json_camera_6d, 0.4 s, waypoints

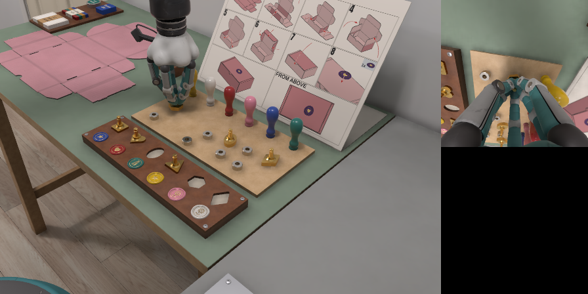R -98 -113 949, -1 80 61, 100 -1 3, 2, tips 0 -9 149, 9 -3 147, 5 7 151, -5 7 149, -9 -3 148. Camera 527, 1 -79 -61
{"arm": {"position": [-0.098, -0.113, 0.949], "rotation": [-0.028, -0.605, 0.795, 1.000, -0.010, 0.028], "gripper": 0.002, "thumb": [0.000, -0.009, 0.149], "index": [0.009, -0.003, 0.147], "middle": [0.005, 0.007, 0.151], "ring": [-0.005, 0.007, 0.149], "little": [-0.009, -0.003, 0.148]}}

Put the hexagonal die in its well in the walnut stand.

{"arm": {"position": [-0.083, -0.082, 0.886], "rotation": [-0.191, -0.598, 0.779, 0.981, -0.089, 0.173], "gripper": 0.006, "thumb": [0.000, 0.007, 0.140], "index": [-0.006, 0.001, 0.138], "middle": [-0.009, -0.011, 0.138], "ring": [0.007, -0.010, 0.137], "little": [0.009, 0.003, 0.136]}}
